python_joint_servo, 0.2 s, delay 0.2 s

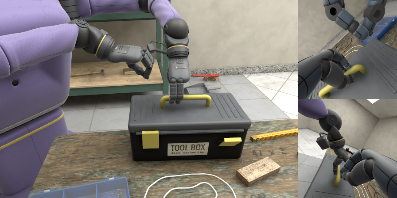R joints 110 -9 -91 88 -152 64 -87, 590 236 259, 20 41 -89, 87 35 35, 0, tips 16 36 104, 26 44 107, 7 44 107. L joints 119 62 -105 100 97 -42 -11, 658 284 180, -1 -2 -100, -71 70 -1, 9, tips 16 -30 105, 26 -54 106, 7 -54 106. Torso joints 42. Camera 977 -183 509, -57 64 -51, 76 65 -3
right.servo_j([1.918, -0.165, -1.587, 1.543, -2.649, 1.120, -1.513])
right.gripper.move(0.000)
right.move_thumb(0.016, 0.036, 0.104)
right.move_index(0.026, 0.044, 0.107)
right.move_middle(0.007, 0.044, 0.107)
left.servo_j([2.075, 1.076, -1.824, 1.737, 1.695, -0.726, -0.184])
left.gripper.move(0.009)
left.move_thumb(0.016, -0.030, 0.105)
left.move_index(0.026, -0.054, 0.106)
left.move_middle(0.007, -0.054, 0.106)
torso.move(0.042)

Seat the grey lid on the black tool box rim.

right.move_thumb(0.016, 0.037, 0.103)
right.move_index(0.026, 0.041, 0.106)
left.servo_j([2.084, 1.072, -1.833, 1.762, 1.644, -0.717, -0.104])
left.gripper.move(0.000)
left.move_thumb(0.016, -0.033, 0.104)
left.move_index(0.026, -0.053, 0.105)
